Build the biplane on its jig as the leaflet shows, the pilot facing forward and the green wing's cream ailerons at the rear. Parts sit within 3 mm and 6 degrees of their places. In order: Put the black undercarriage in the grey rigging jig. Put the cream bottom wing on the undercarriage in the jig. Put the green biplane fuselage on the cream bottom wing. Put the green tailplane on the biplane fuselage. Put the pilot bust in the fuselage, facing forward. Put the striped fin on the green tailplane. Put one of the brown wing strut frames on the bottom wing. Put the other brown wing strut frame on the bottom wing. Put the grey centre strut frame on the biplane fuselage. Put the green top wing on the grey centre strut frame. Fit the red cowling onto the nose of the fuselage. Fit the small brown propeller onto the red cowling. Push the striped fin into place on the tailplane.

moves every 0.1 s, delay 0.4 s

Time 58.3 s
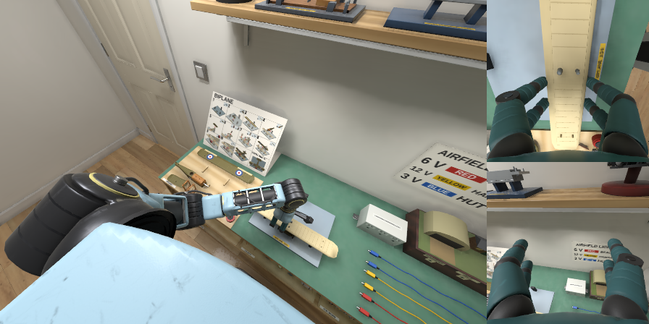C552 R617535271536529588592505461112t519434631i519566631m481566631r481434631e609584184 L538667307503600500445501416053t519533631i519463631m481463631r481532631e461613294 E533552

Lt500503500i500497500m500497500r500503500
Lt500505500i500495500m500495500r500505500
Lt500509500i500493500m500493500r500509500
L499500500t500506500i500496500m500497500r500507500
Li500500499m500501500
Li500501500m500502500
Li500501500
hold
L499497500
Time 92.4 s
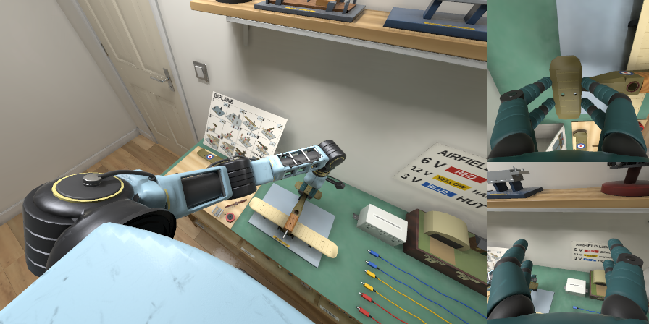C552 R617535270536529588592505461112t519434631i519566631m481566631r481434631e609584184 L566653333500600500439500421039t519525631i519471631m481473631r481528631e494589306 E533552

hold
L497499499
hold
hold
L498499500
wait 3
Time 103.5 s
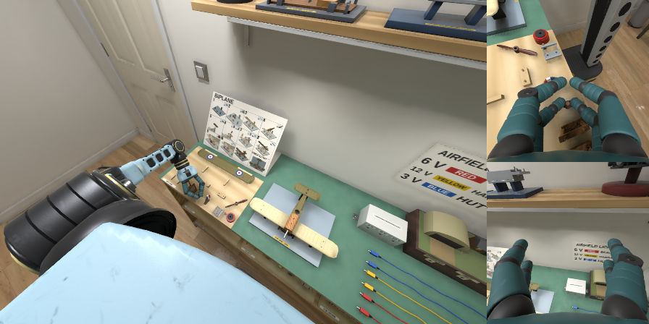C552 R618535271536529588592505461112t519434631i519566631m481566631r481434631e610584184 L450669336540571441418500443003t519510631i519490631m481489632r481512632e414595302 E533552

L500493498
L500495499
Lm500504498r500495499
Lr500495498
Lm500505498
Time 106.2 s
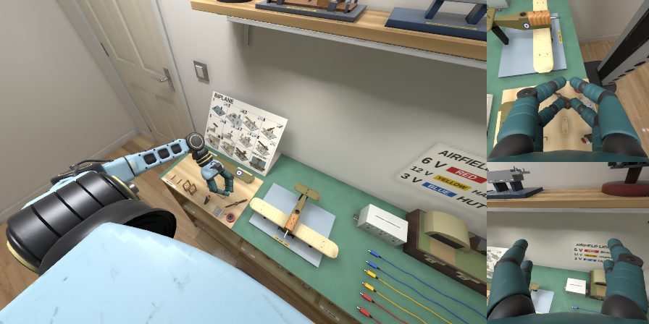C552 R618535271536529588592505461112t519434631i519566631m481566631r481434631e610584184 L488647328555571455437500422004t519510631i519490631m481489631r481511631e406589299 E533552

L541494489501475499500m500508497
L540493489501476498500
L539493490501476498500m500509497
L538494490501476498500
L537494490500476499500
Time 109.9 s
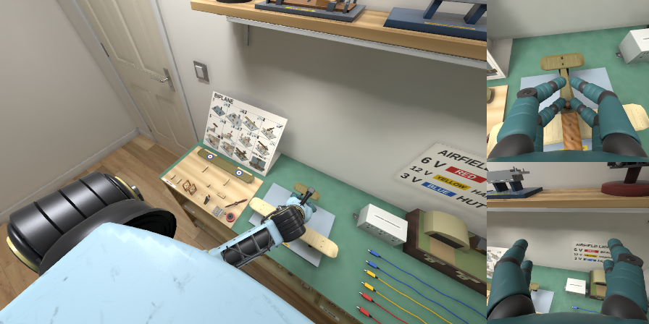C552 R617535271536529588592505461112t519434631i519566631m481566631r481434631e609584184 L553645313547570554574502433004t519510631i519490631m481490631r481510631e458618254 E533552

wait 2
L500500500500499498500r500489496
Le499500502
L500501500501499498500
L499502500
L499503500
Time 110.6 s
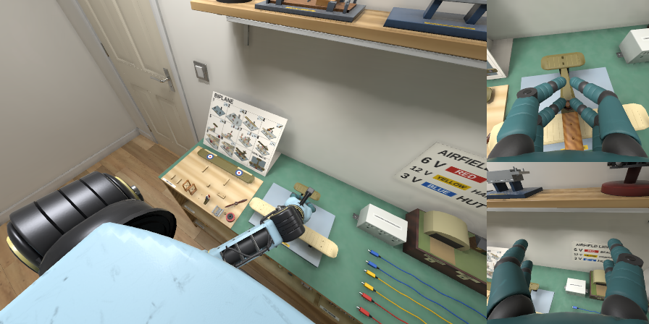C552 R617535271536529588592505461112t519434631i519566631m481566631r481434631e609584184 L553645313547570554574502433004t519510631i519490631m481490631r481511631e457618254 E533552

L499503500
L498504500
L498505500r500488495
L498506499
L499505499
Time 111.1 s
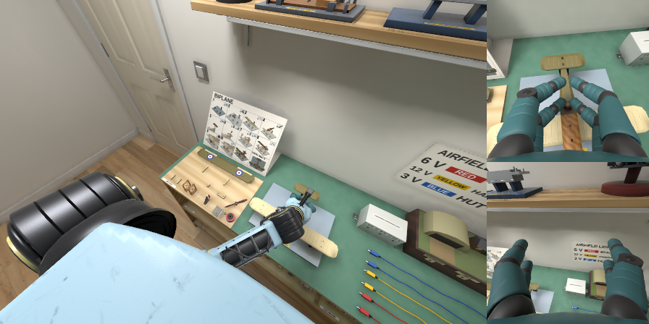C552 R617535271536529588592505461112t519434631i519566631m481566631r481434631e609584184 L554646314548568555575501434004t519510631i519490631m481490631r481511631e457619254 E533552

L499504499
L499503500
hold
hold
hold
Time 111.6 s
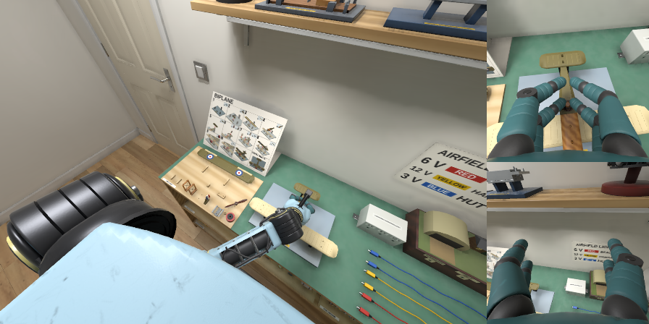C552 R617535271536529588592505461112t519434631i519566631m481566631r481434631e609584184 L554648313548568555575501434004t519510631i519490631m481490631r481510631e457619254 E533552

L499500500
hold
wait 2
Lr500488495
hold
hold
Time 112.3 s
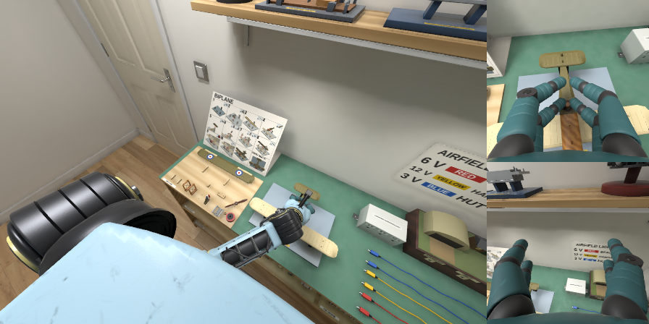C552 R617535271536529588592505461112t519434631i519566631m481566631r481434631e609584184 L554648314548568555575501434004t519510631i519490631m481490631r481510631e457619255 E533552

hold
Lt500502500i500498500m500508496r500490496
Lt500508500i500493500m500502497r500496496
Lt500507500i500493500m500500497r500498497
Lm500500498r500499497
Lm500499498r500501498
Lm500499499r500502499
Lm500498500r500503500
Lm500497501r500504501
Lm500496502r500505502
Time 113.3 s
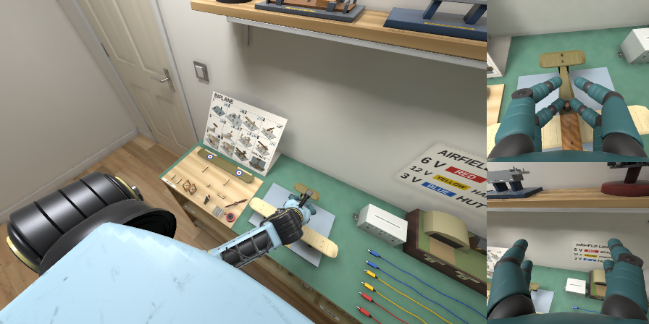C552 R617535271536529588592505461112t519434631i519566631m481566631r481434631e609584184 L554649314548568555575501434018t519517631i519483631m481488629r481511629e457619254 E533552

L499499500r500504502
Lr500503502
Lm500498501
Lm500499501
hold
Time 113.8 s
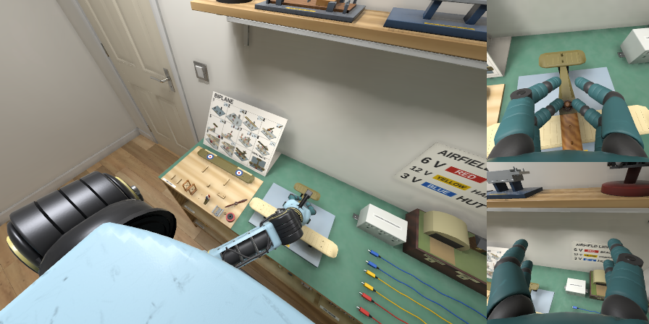C552 R617535271536529588592505461112t519434631i519566631m481566631r481434631e609584184 L554649314548568555575501434018t519517631i519483631m481484630r481515629e457619254 E533552

L498498500
L498496500
L498493499
L498491499
L499491499
L499493500
L499495500
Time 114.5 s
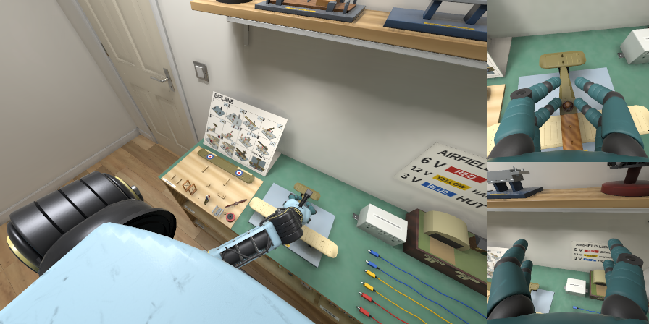C552 R617535271536529588592505461112t519434631i519566631m481566631r481434631e609584184 L553647314548568555575501434018t519517631i519483631m481482631r481518631e457618254 E533552

hold
L499498500
hold
hold
hold
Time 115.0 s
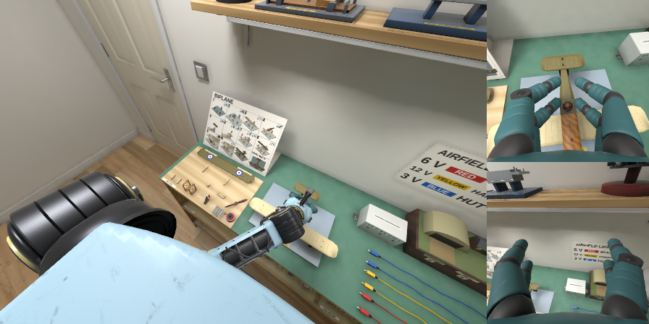C552 R617535271536529588592505461112t519434631i519566631m481566631r481434631e609584184 L553645314548568555575501434018t519517631i519483631m481482631r481518631e457618254 E533552

L492495501t500499499i500503499m500502499r500498499
L484491503500499500500t500495498i500509497m500508497r500492497
L471493506t500498500i500504499m500504499r500496499
L459499509499498500500t500494499i500509497m500510497r500491497
L448505511t500490496i500514493m500515494r500486494e457497499
L441508513500497500500t500502501i500495502m500496502r500504502e450494500
L437510514500497501500
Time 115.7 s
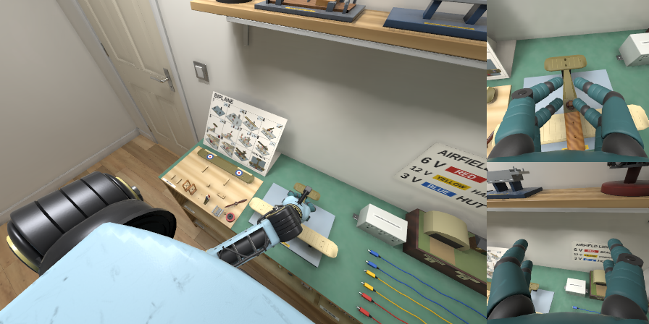C552 R617535271536529588592505461112t519434631i519566631m481566631r481434631e609584184 L549643315547569555576501434010t519514630i519488630m481487629r481513629e454618253 E533552

L436511514500497501500i500490504
L436511514500497501500
L436511514500497501500e447477499
L435511515500497501500e448473500
L435511515500497501500e450469501
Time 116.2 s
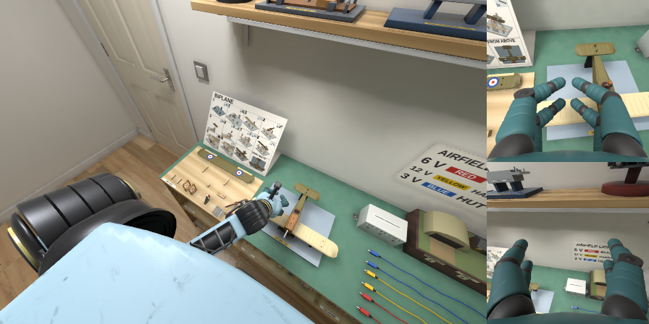C552 R618535271536529589592505461112t519434631i519566631m481566631r481434631e610584184 L525646320545569556577500437012t519515631i519486631m481486631r481514631e433615253 E533552

L435510515499496500500e454466499
L435510514e458464499
L436510514500497500500e462463499
L437511514500497501500e466462500
L440510513500497501500e472464501
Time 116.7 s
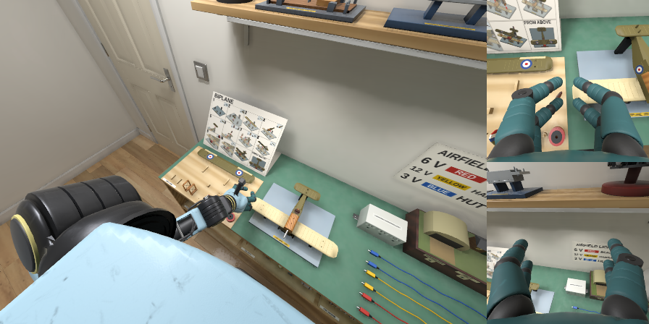C552 R618535271536529589592505461112t519434631i519566631m481566631r481434631e610584184 L498651326543570557580500440014t519515631i519485631m481485631r481516631e411603253 E533552

L444510512500497501500e477467502
L453511510
L461512509500498501500
L474514506
L484514503
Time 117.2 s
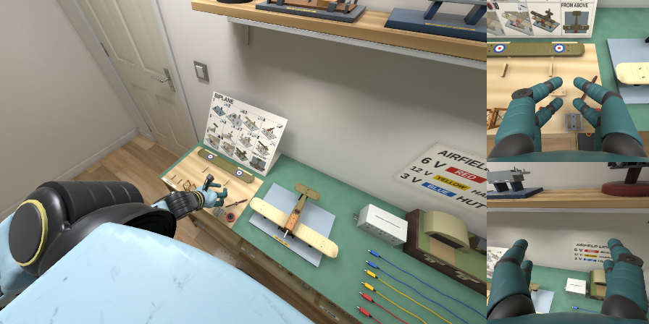C552 R618535271536529589592505461112t519434631i519566631m481566631r481434631e610584184 L472655332541570558582500443014t519515631i519485631m481485631r481516631e396587254 E533552

L493513501
L497511500500499500500
L499508499
L500506499
hold
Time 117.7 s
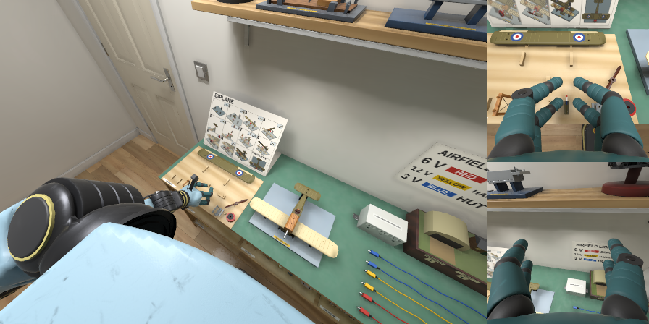C552 R618535271536529588592505461112t519434631i519566631m481566631r481434631e610584184 L461661335540571559583500444014t519515631i519485631m481485631r481516631e394583255 E533552

hold
hold
hold
hold
hold
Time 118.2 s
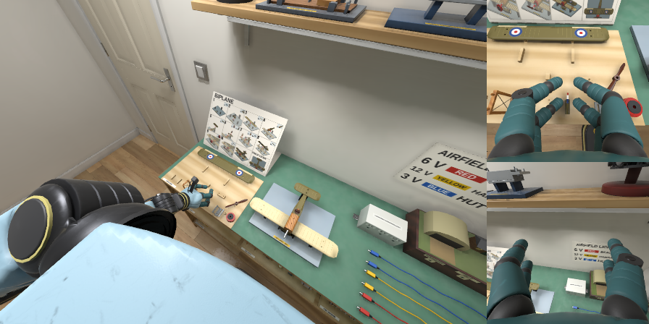C552 R618535271536529588592505461112t519434631i519566631m481566631r481434631e610584184 L461663335539571559583500445014t519515631i519485631m481485631r481516631e395585254 E533552

hold
L500500500
hold
hold
L500500499
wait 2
L500505500
L500510500
L499514500
L499515500
L499514500
L500511500
hold
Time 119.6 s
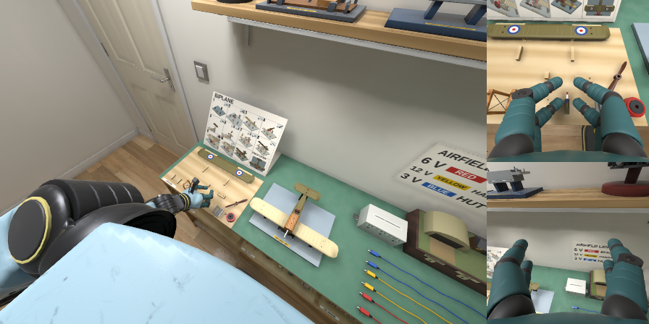C552 R618535271536529588592505461112t519434631i519566631m481566631r481434631e610584184 L461666335539571559583500445014t519515631i519485631m481485631r481516631e396587254 E533552

L500503499
hold
hold
hold
Lt500495500i500505500m500505500r500495500
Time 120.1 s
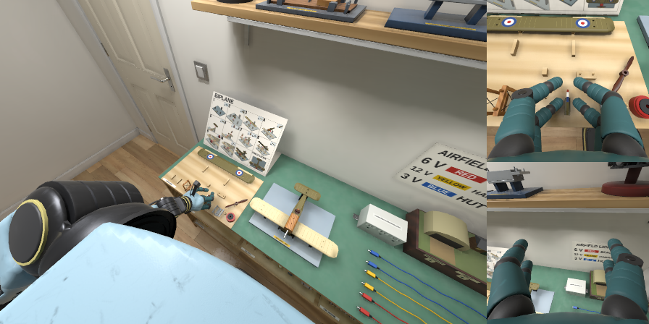C552 R618535271536529588592505461112t519434631i519566631m481566631r481434631e610584184 L461670335539571559583500445014t519515631i519485631m481485631r481516631e398589254 E533552

hold
Lt500495500i500505500m500505500r500495500
Lt500495500i500505500m500505500r500495500
Lt500495500i500505500m500505500r500495500
Lt500495500i500505500m500505500r500495500
Lt500499499i500501499m500502499r500498499
Lt500497498i500506497m500507497r500494497
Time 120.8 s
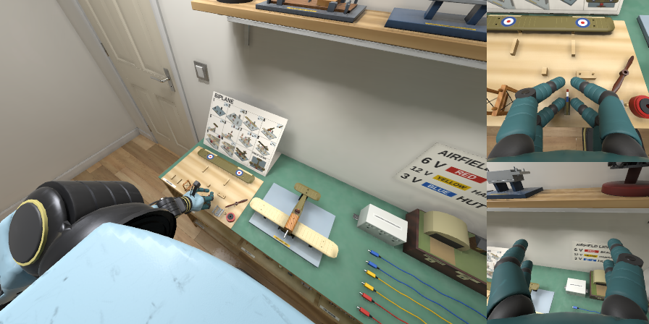C552 R618535271536529588592505461112t519434631i519566631m481566631r481434631e610584184 L461671335539571559583500445004t519510631i519489631m481490631r481511631e398589254 E533552

Lt500498498i500504497m500505497r500495497
Lt500498499i500504498
hold
hold
L499498500
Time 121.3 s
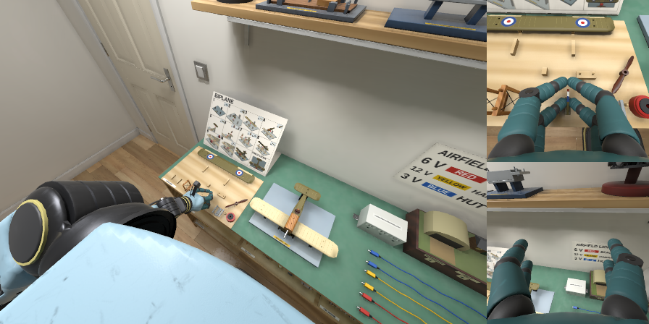C552 R618535271536529588592505461112t519434631i519566631m481566631r481434631e610584184 L461671335539571559583500445000t519506630i519493631m481492631r481508631e398589254 E533552

L499496500
L500494500
L500492499
L500492499
L499493499
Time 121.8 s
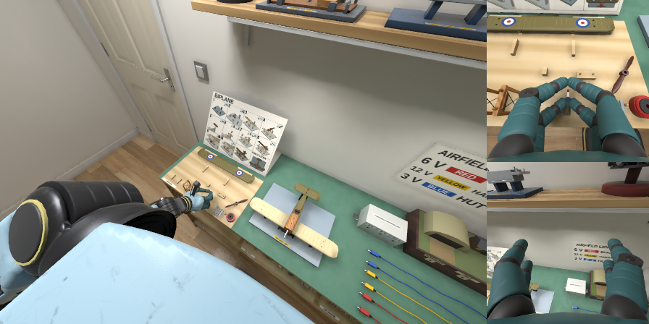C552 R618535271536529588592505461112t519434631i519566631m481566631r481434631e610584184 L461670335539571559583500445000t519506630i519493630m481492631r481508631e397589254 E533552

hold
L499498500
hold
hold
hold
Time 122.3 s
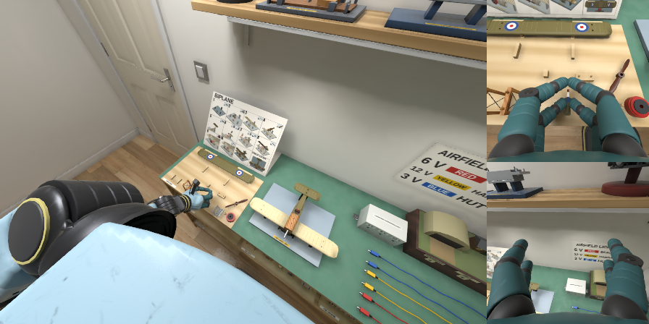C552 R618535271536529588592505461112t519434631i519566631m481566631r481434631e610584184 L461667335539571559583500445000t519506630i519493630m481492631r481508631e396587254 E533552

L505493500
L512486500e498498503
L525482500e503505503
L537482500
L549483500
L558484500
L563484500
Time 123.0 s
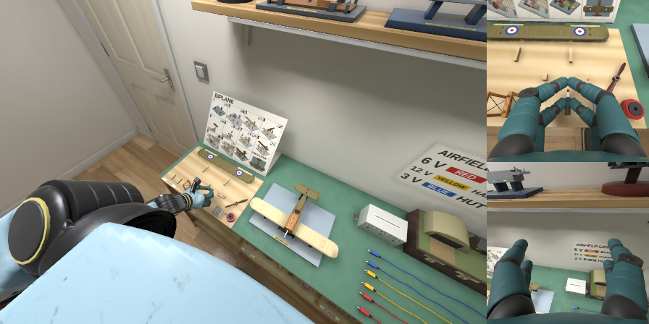C552 R618535271536529588592505461112t519434631i519566631m481566631r481434631e610584184 L464664335539571559583500445000t519506630i519493630m481492631r481508631e396588255 E533552

L564484500e538539510
L565484500e542537513
L564484500e546535514
L564484500e551532514
L564483500e555528513
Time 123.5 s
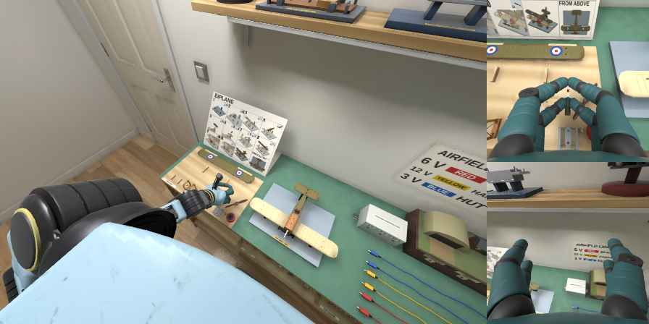C552 R618535271536529588592505461112t519434631i519566631m481566631r481434631e610584184 L488657335539571559584500445000t519506630i519493630m481492631r481508631e409602256 E533552

L565483500e557524514
L564483499e559519514
L564483499e560514514
L564483499e560509514
L564484500e560504515
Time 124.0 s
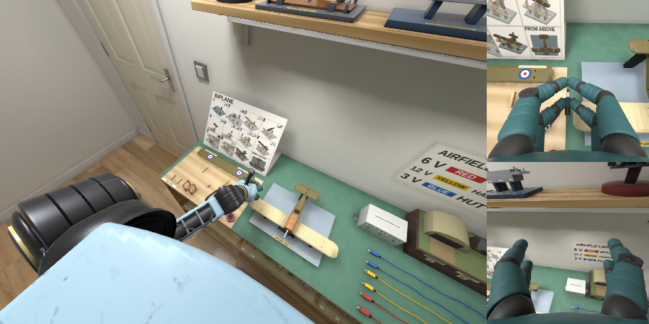C552 R618535271536529588592505461112t519434631i519566631m481566631r481434631e610584184 L516650336539571559584500445000t519506630i519493630m481492631r481508631e431616261 E533552

L563484500e559499515
L560484500e556494514
L556485499e551491514
L549489499e541490521
L542493499e530489528
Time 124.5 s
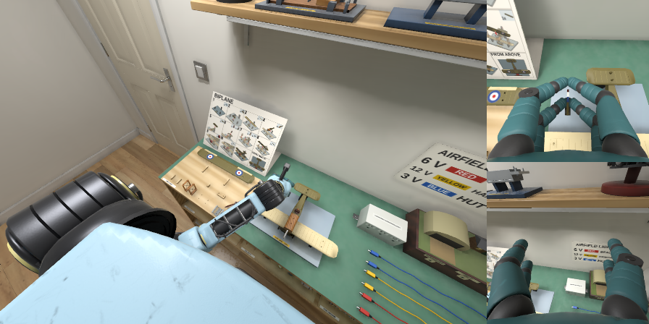C552 R618535271536529588592505461112t519434631i519566631m481566631r481434631e609584184 L545644336538571559584500445000t519506630i519493630m481492631r481508631e457620268 E533552

L529501500e518491528
L518507501e511493520
L508511501
L502511500
L498509499
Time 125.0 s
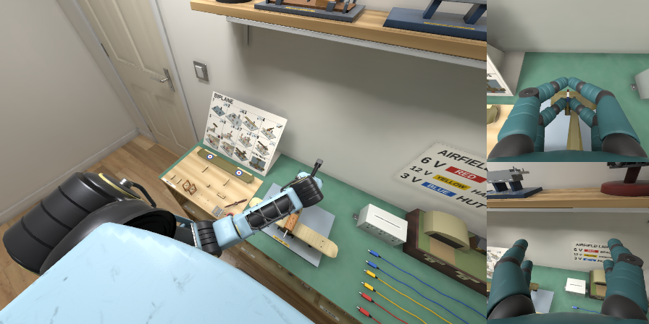C552 R617535271536529588592505461112t519434631i519566631m481566631r481434631e609584184 L566640335538571559583501445000t519506630i519493630m481492631r481508631e474616277 E533552

L498506499500500500500
L498504500
hold
L498502500
hold
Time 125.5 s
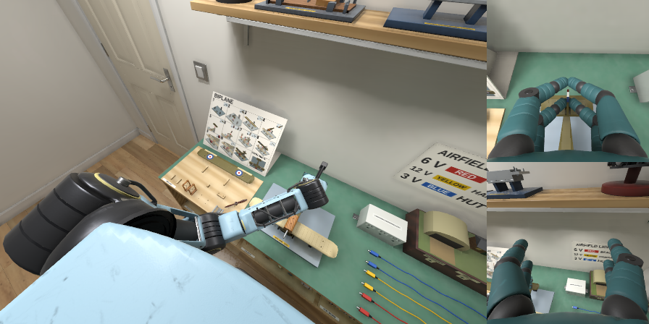C552 R617535271536529588592505461112t519434631i519566631m481566631r481434631e609584184 L568644336539571559583500445000t519506630i519493630m481492631r481508631e475615279 E533552

hold
hold
hold
hold
hold
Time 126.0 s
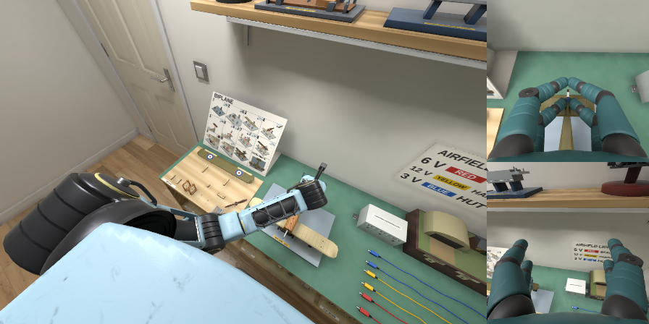C552 R617535271536529588592505461112t519434631i519566631m481566631r481434631e609584184 L568645336539571559583500445000t519506630i519493630m481492631r481508631e475615279 E533552

L498499500
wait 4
L498500500
L498501500i500503499
L498502500
L499503500
L499503500
L499503500500500500500
L499503500
L499503499
L499503499
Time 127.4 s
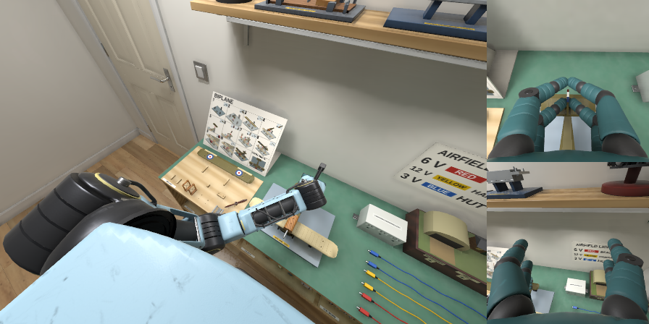C552 R617535271536529588592505461112t519434631i519566631m481566631r481434631e609584184 L568646336539571559583501445000t519506630i519493630m481492631r481508631e474615279 E533552

L498503499
L498503499
hold
hold
hold
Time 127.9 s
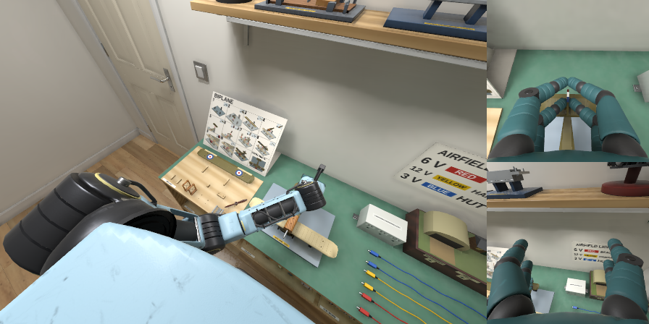C552 R617535271536529588592505461112t519434631i519566631m481566631r481434631e609584184 L568647336539571559583501445000t519506630i519493630m481492631r481508631e474615278 E533552

hold
Lt500501500i500501499m500502499r500499499
L499500500t500506500i500495500m500496500r500504500
Lt500508500i500492500m500493500r500507500
Lt500507501i500492501m500492500r500507501
L499499500500500500500m500495501
Lm500498500r500502500
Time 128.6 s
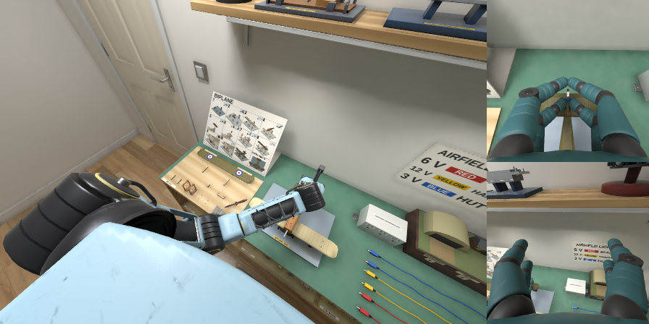C552 R617535271536529588592505461112t519434631i519566631m481566631r481434631e609584184 L568648336539571559583501445000t519507630i519493630m481492631r481509631e474615278 E533552

Lt500501500
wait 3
L498496499
L498492499
L498488500
L499485500
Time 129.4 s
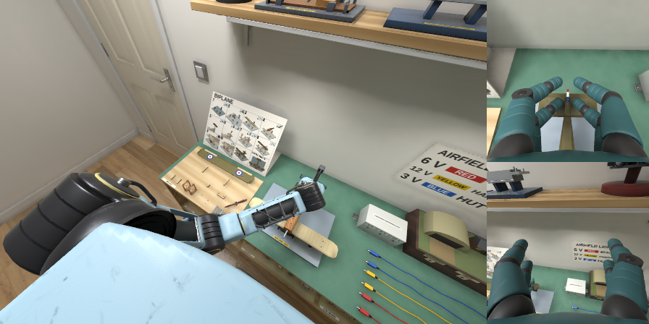C552 R617535271536529588592505461112t519434631i519566631m481566631r481434631e609584184 L568648336538571559583501445015t519516631i519485631m481485631r481515631e475615278 E533552

L499484500
L499487500
L499491500
hold
hold
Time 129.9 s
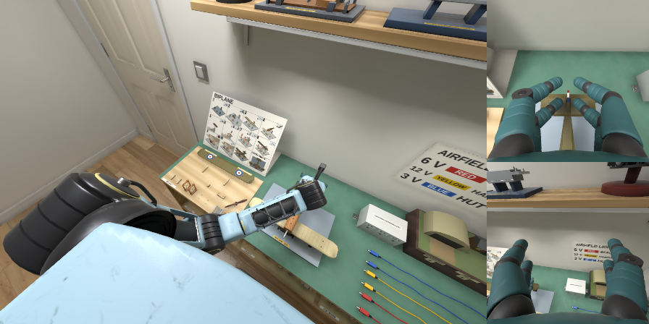C552 R617535271536529588592505461112t519434631i519566631m481566631r481434631e609584184 L568644336538571559583501445015t519516631i519485631m481485631r481515631e475615278 E533552

L498498499
hold
hold
L499500500
hold
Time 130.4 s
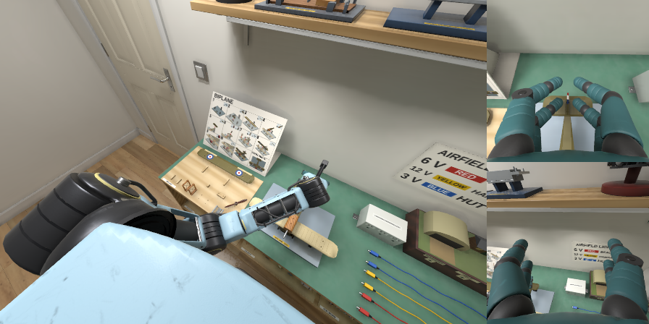C552 R617535271536529588592505461112t519434631i519566631m481566631r481434631e609584184 L568641336538571559583501445015t519516631i519485631m481485631r481515631e475615278 E533552

hold
L492494500t500499500
L483490501499500500500e489503503
L469491503499500501500e477507503
L457496505498500501500
L445502506498500501500
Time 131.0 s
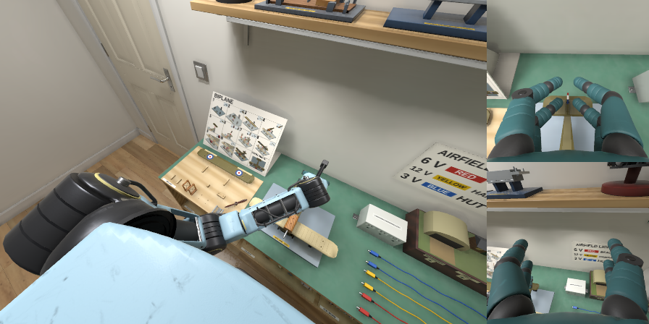C552 R617535271536529588592505461112t519434631i519566631m481566631r481434631e609584184 L568641336538571559583501445015t519516631i519485631m481485631r481515631e475615278 E533552

L437505506497500502500
L433507507497500502500e446505495
L432507507497500502500e444501496
L431507507497500502500e443497496
L431507507497500503500e443493494
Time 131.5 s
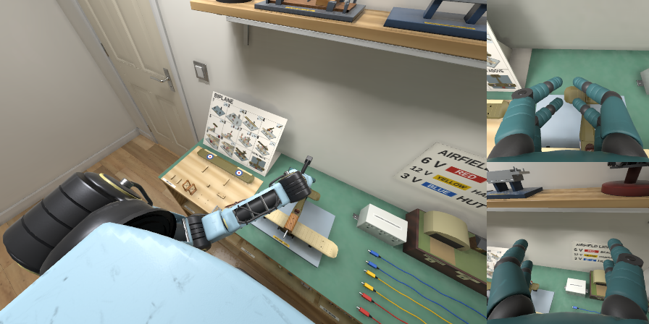C552 R617535271536529589592505461112t519434631i519566631m481566631r481434631e609584184 L550639337538573557583500445014t519515631i519485631m481485631r481515631e460618277 E533552

L431507507e443488493
L431507508498500502500e443483492
L431507508497500502500e443479491
L431507507497500502500e445475490
L431507507e447470488
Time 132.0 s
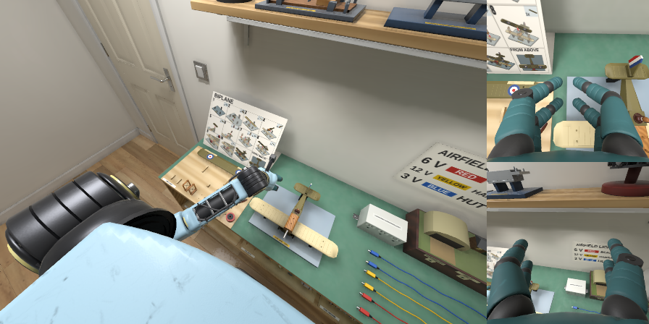C552 R618535271536529589592505461112t519434631i519566631m481566631r481434631e609584184 L521642340536577553583500444014t519515631i519485631m481485631r481515631e436617275 E533552

L432507507498500502500e450466487
L432507507498500502500e454463486
L432507507e459462485
L432507507499499502500e464461484
L432506507499499502500e469461484
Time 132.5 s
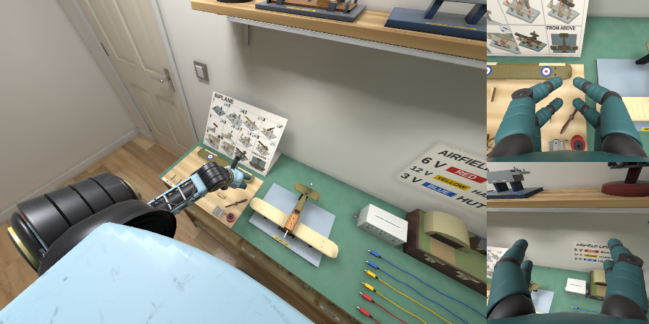C552 R618535271536529589592505461112t519434631i519566631m481566631r481434631e610584184 L492646344535579550583499444014t519515631i519484631m481485631r481515631e412606270 E533552

L432506507e475463484
L433506507499500501500e484474479
L436506506e496489474
L440506506e506503473
L449508504500499501500e511511476
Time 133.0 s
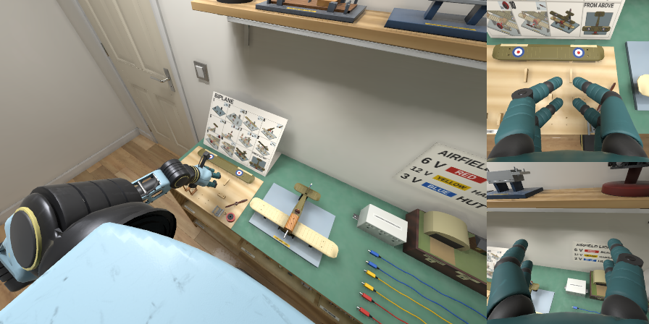C552 R618535271536529589592505461112t519434631i519566631m481566631r481434631e610584184 L463649347533581548583499444014t519515631i519484631m481485631r481515631e396589263 E533552

L458510503e515516482
L472513502e516519488
L483514501500500501500e512515494
L493514500
L497511500
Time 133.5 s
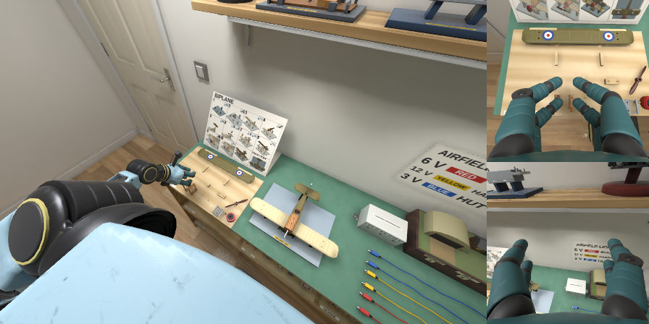C552 R618535271536529588592505461112t519434631i519566631m481566631r481434631e610584184 L437652350533582548583499444014t519515631i519484631m481485631r481515631e397588253 E533552

L499508499
L500505499
hold
hold
hold
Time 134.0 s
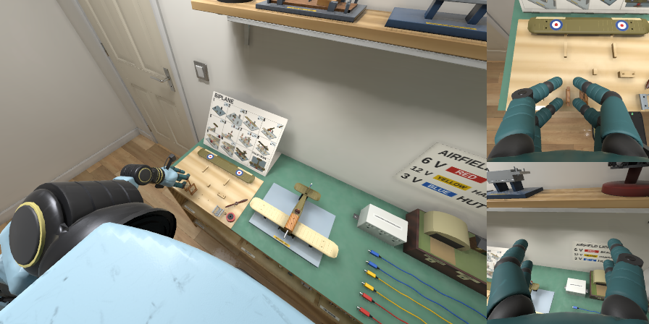C552 R618535271536529588592505461112t519434631i519566631m481566631r481434631e610584184 L434657350532582548583500444014t519515631i519484631m481485631r481515631e400592252 E533552

hold
hold
hold
L501500499
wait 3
L500506500
L501512500
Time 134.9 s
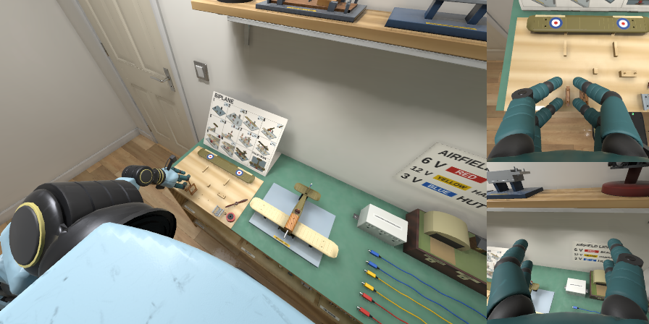C552 R618535271536529588592505461112t519434631i519566631m481566631r481434631e610584184 L435658350532582548583500444014t519515631i519484631m481485631r481515631e401592252 E533552

L501515500
L501514499
L500509499
hold
hold
hold
